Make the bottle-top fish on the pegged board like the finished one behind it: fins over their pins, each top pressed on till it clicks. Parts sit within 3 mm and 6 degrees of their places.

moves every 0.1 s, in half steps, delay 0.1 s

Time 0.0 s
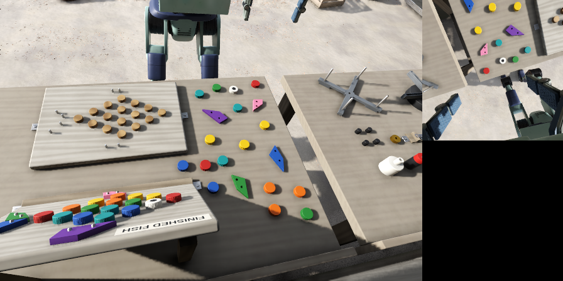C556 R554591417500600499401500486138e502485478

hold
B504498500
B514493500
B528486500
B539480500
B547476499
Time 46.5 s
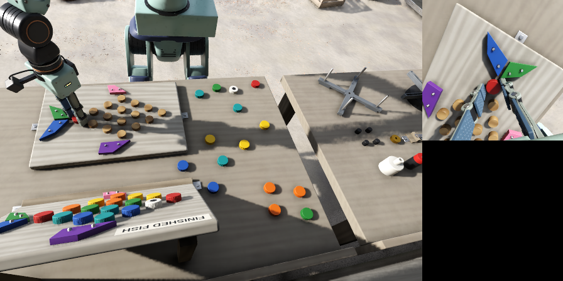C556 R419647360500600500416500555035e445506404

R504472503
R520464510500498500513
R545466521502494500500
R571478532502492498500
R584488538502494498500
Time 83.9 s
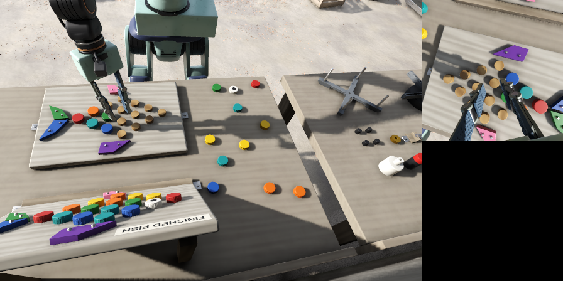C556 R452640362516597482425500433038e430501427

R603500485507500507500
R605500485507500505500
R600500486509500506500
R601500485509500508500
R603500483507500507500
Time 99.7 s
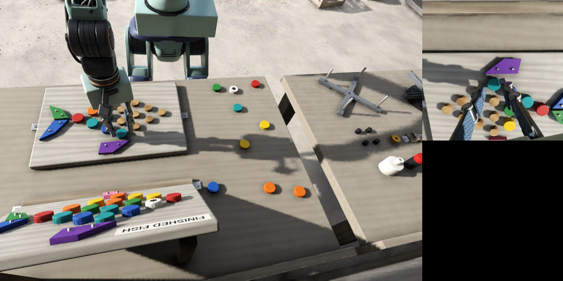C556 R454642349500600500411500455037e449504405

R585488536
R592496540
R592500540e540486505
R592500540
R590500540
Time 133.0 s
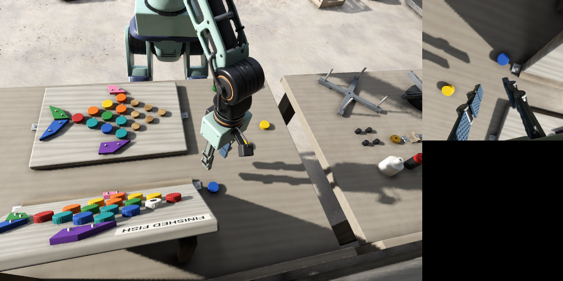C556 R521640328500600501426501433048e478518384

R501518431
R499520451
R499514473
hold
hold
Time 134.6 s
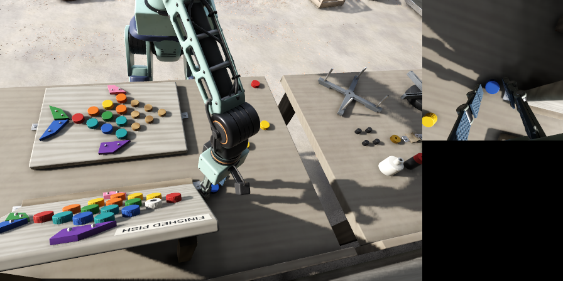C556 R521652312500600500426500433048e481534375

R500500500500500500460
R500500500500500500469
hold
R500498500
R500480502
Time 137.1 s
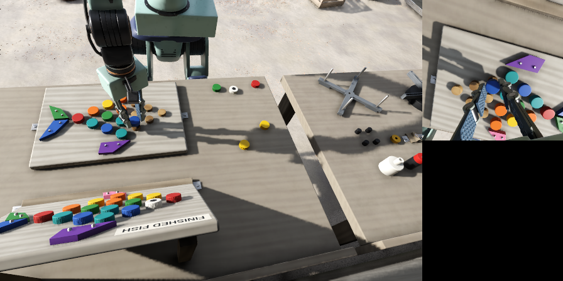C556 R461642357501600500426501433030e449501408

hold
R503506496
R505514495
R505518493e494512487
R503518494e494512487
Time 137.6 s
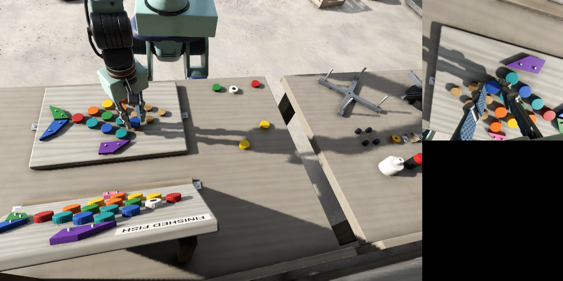C556 R461644357500600500426500433030e449502407

R500524498e497514483
R500532500e498516479
R500522500
R500518500
R500508500
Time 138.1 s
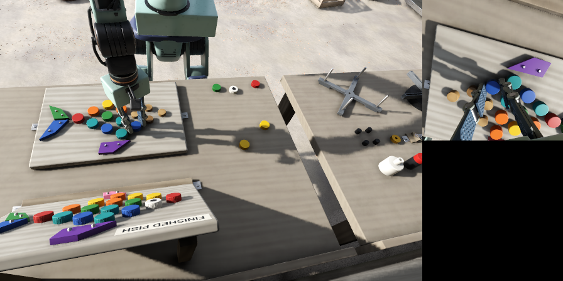C556 R462648357500600500426500433031e449505404

R500496500
R500494500
hold
hold
R500494500500500500510
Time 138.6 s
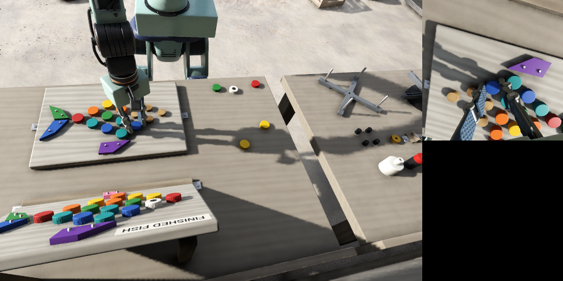C556 R462648357500600500426500433030e449505404

R500494500500500500506
hold
hold
R502490502
R505472505
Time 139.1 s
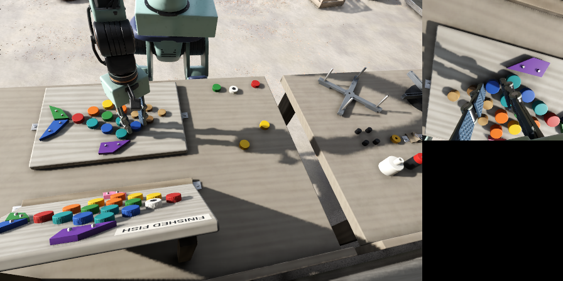C556 R462647357500600500426500433037e449504405

R519464516500500500511
R542470536502500502500
R563482555504500503500
R576490563504500503500
R581496568504500503500
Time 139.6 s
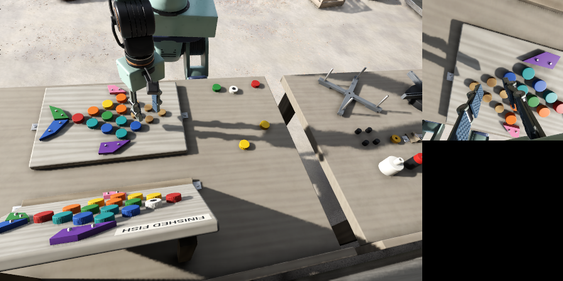C556 R472639365499600501425500433048e455498411

R582500571506500503500
R582502571
R581500568504500501500
R582500571504500503500
R581500568506500503500
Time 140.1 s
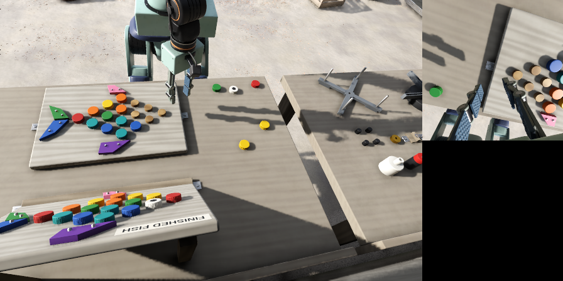C556 R494639384496600504425499433048e470493416

R581502568e541498500
R581504568504500501500e540502495
R577510564506500501500e546508492
R574514561506500501500e551512489
R562518550504500501500e548514485
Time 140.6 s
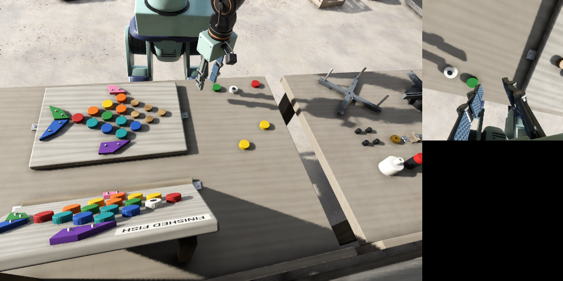C556 R514640401493600507425499433048e484492417

R547524540504500501500e543518478
R528522524e530516481
R511510508e512508490
Re501502496
hold
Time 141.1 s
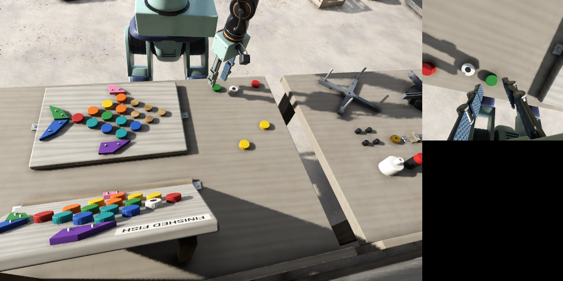C556 R525645410492599509425500433048e494496413

hold
R500518500
R502536502
R502538500
R500528500
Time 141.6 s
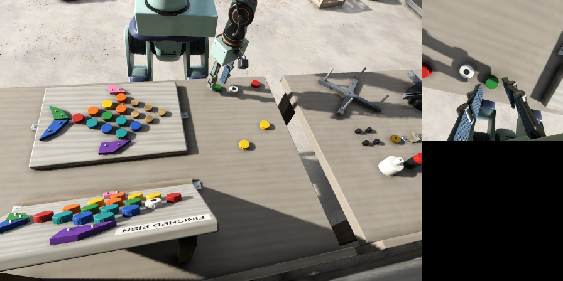C556 R525650411492599509425500433048e497498410

R498514500
R500504500
hold
R500500500500500500460
R500500500500500500460
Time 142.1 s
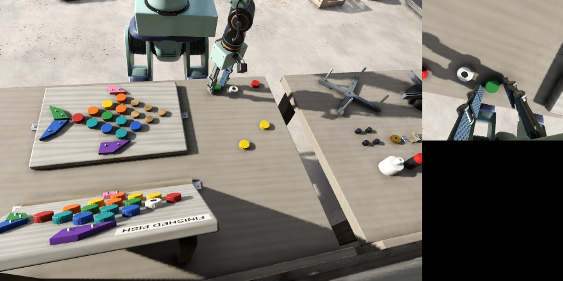C556 R525652410492599509425500433048e500500408

R500500500500500500460
R500500500500500500466
hold
hold
R500496500
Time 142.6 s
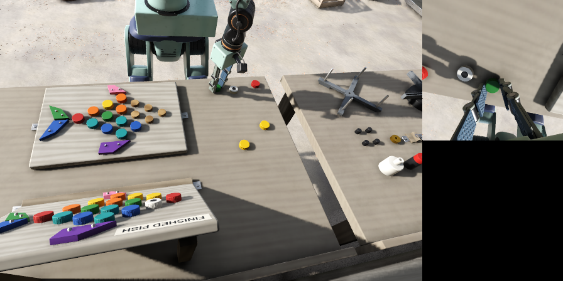C556 R525652410492599509425500433030e500500408

R498480500
R494462497
R478448488
R456448473
R434462459
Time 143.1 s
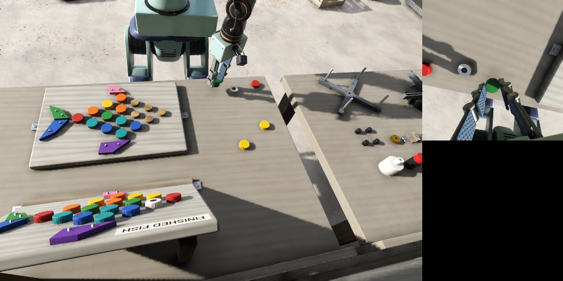C556 R522644408492599509425500433030e493495413

R420478450
R415490445
R413498445
R411500442
R411500444
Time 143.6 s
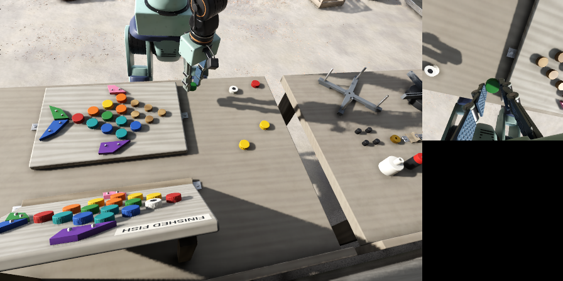C556 R499639394493599510425501433030e477492416

R411500444e452506495
R411500444e451510493
R411502442
R415502445498500502500
R420504450
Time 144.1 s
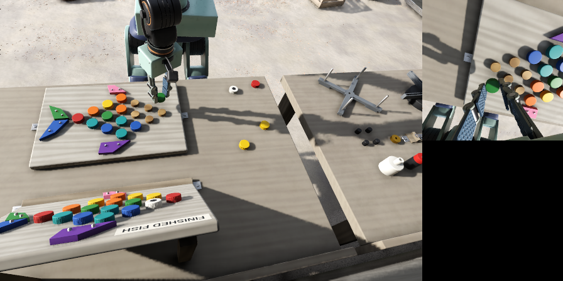C556 R475640379493599510425501434030e463494414

R425508453
R438512460
R457512471
R476508485
hold
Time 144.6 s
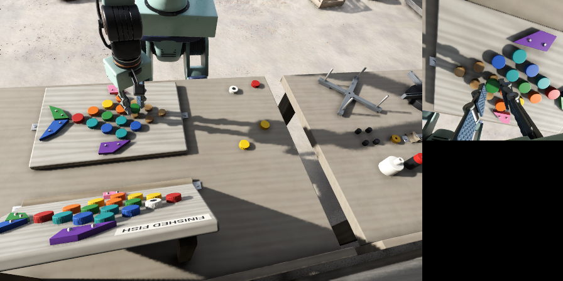C556 R458642369492599509425500434030e454499410

hold
hold
R505506497
R507514495
R505518495
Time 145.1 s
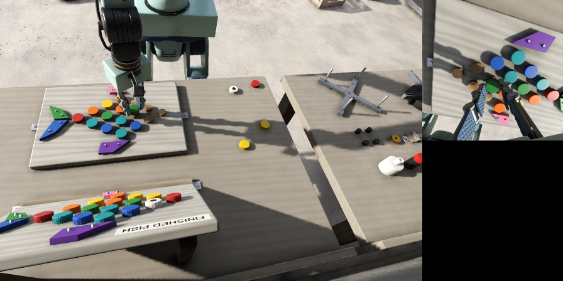C556 R459643368492599509425500433030e454499409

R503518496
R502524500
R500530500
R500522500
hold
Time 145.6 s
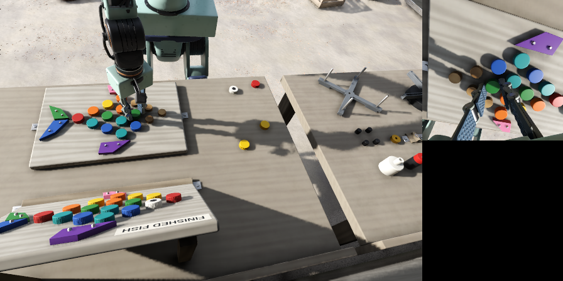C556 R459647368491599509425499433031e454502405

R500508500
R500498500
R500496500
hold
hold
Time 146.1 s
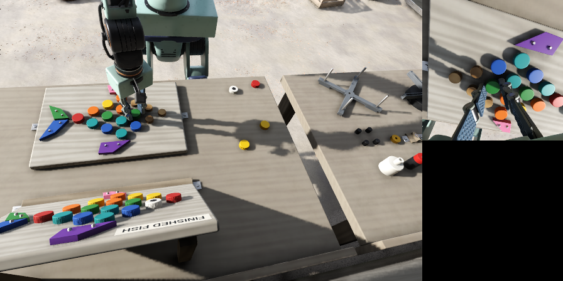C556 R459647368492599509425500433030e454502405

hold
R500502500
R500504500500500500510
R500504500500500500505
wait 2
R500498500498500498500
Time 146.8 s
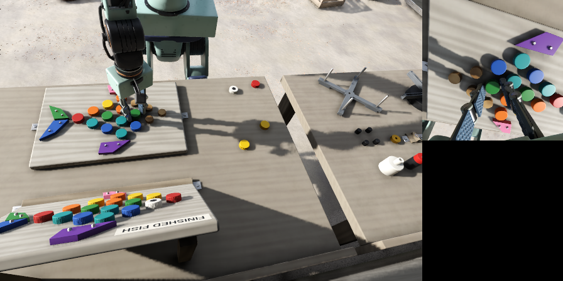C556 R459648368492599509425500433036e454502405

R500484500490500490500
R500472500483500484500
R498478500486500489500
hold
hold
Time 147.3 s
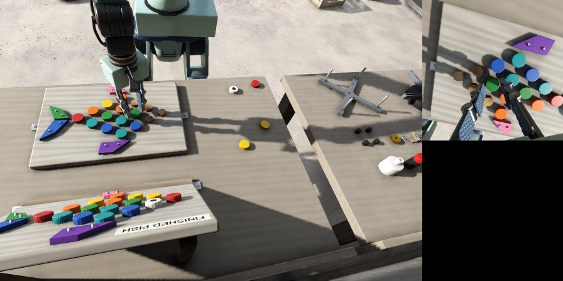C556 R459644368499600500425499433036e450498413

R502500498500500498465
hold
R500500500
hold
hold
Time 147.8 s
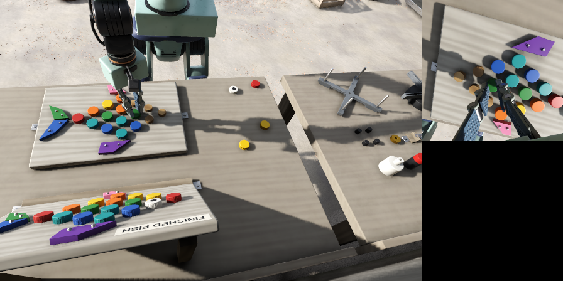C556 R459644368501600500425500433018e449499413

hold
R500502500
R500510500
R500518500
R500516500
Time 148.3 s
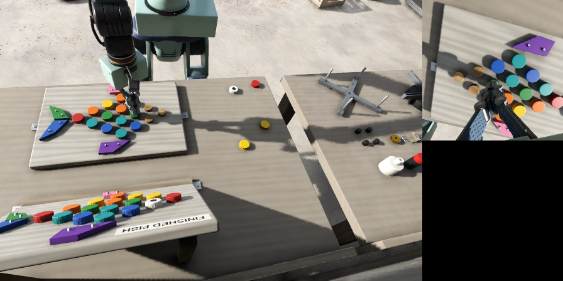C556 R459644368501600500425500433000e449499412

R500510500
hold
hold
R500514500
R500520500
R500526500
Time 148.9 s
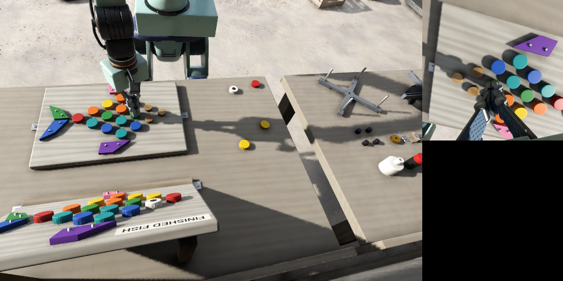C556 R459646368500600499425500433000e449500411

R500530500
R500530500
R500528500
R500518500
R500508500502500500500
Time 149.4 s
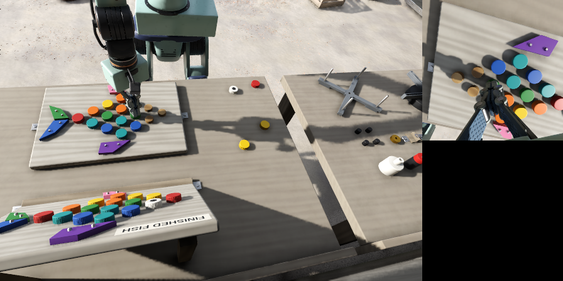C556 R459646368500600499425500433000e449500410

R500506500
R500506500500500500500
hold
hold
R500498500
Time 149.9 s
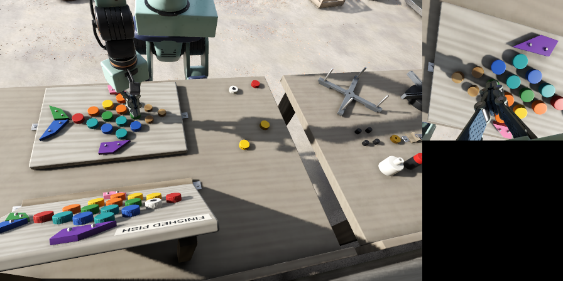C556 R459646368500600500425500433000e450500411

R500488500
R504474499
R513466498500500500540e501484525
R540474491500500500540
R566486486500500500540
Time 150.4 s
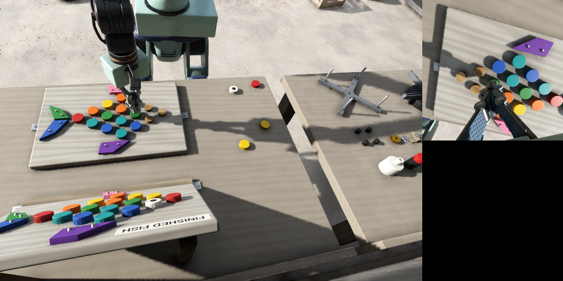C556 R460642368500600500425500433000e450497414

R587494482500500500540
R593498481500500500531
R597500480
R596502477
R597502480
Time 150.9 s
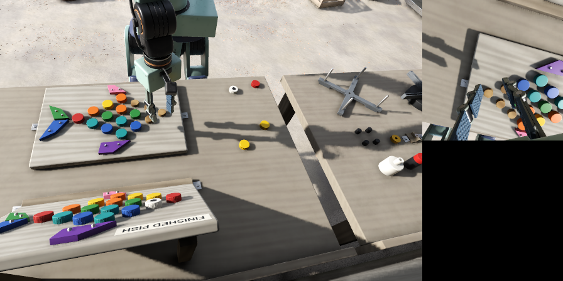C556 R483639363500600500425499433048e461497409

R597500480
R596500479
R596500477
R596502479
R597500480e540526469
